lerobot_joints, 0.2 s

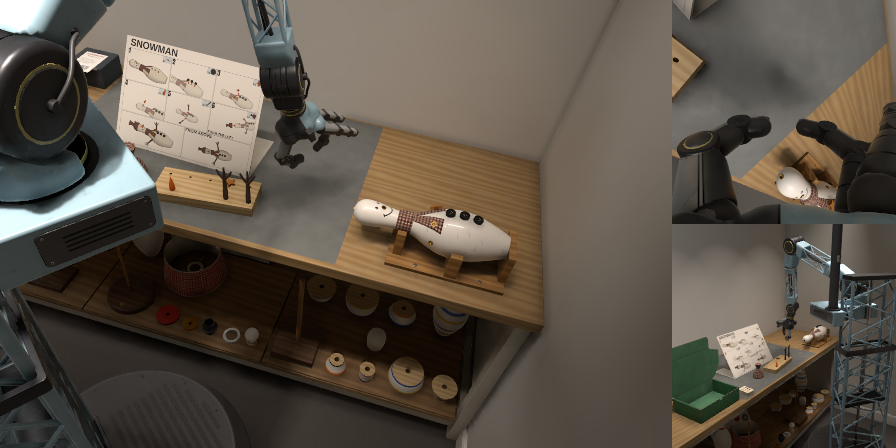R joints -32 59 -14 116 -22 -16 52, 670 204 142, 36 7 -93, 93 -6 36, 30, tips 0 -28 158, 30 124 157, 0 26 160, -30 124 157. Torso joints 739. Base. Camera 23 -619 961, 48 51 -71, 79 -61 10
{"j1.pos": -32.0, "j2.pos": 58.7, "j3.pos": -13.8, "j4.pos": 115.8, "j5.pos": -21.9, "j6.pos": -16.1, "j7.pos": 51.7, "grip.pos": 20, "thumb_x.pos": 0.0, "thumb_y.pos": -28.0, "thumb_z.pos": 157.7, "index_x.pos": 30.3, "index_y.pos": 124.2, "index_z.pos": 157.1, "middle_x.pos": 0.0, "middle_y.pos": 25.5, "middle_z.pos": 160.2, "ring_x.pos": -30.3, "ring_y.pos": 124.3, "ring_z.pos": 157.2, "t1.pos": 739.4, "forward.pos": 0.0, "left.pos": 0.0, "turn_left.pos": 0.0}

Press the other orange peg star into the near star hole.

{"j1.pos": -31.6, "j2.pos": 58.4, "j3.pos": -8.5, "j4.pos": 116.0, "j5.pos": -17.6, "j6.pos": -11.9, "j7.pos": 59.6, "grip.pos": 20, "thumb_x.pos": 0.0, "thumb_y.pos": -27.9, "thumb_z.pos": 157.7, "index_x.pos": 30.3, "index_y.pos": 124.4, "index_z.pos": 156.9, "middle_x.pos": 0.0, "middle_y.pos": 25.6, "middle_z.pos": 160.1, "ring_x.pos": -30.3, "ring_y.pos": 124.5, "ring_z.pos": 157.0, "t1.pos": 739.5, "forward.pos": 0.0, "left.pos": 0.0, "turn_left.pos": 0.0}
